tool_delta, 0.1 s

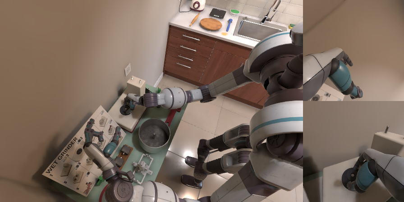R -136 930 606, -46 87 -19, -39 0 92, 29, tips 22 24 153, 22 93 155, 9 54 92. L -171 590 291, 6 3 100, 90 44 -6, 63, tips 22 1 153, 21 -110 154, 8 -54 93. Base. Camera 1030, 4 81 59, 100 -4 0

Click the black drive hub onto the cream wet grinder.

R500500500500500500497t500504500i500502500m500500500 L511549507486487503486t500489500i500511500m500500500 B500500500
